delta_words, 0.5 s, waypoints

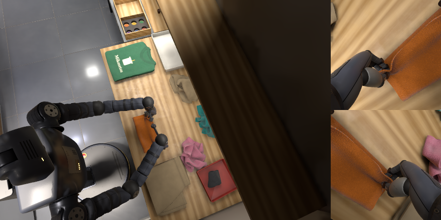R 29 1333 191, -50 82 -27, 73 57 39, 0, tips 18 50 121, 23 59 126, 4 53 123, -12 51 122, -27 53 109. L -44 1332 397, -55 83 -12, -81 -56 -17, 0, tips 15 -49 121, 22 -57 125, 3 -55 125, -13 -50 122, -28 -53 109. Base. Camera 2136, 7 95 32, 100 -7 0

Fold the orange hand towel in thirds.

R down 1 away 1 tipaway 0t503528481i496476489m501493497r500500500l500500500 L right 1 down 1 away 1 tipaway 0t506471482i498523490m502510494r500500500l500499500 B500500500
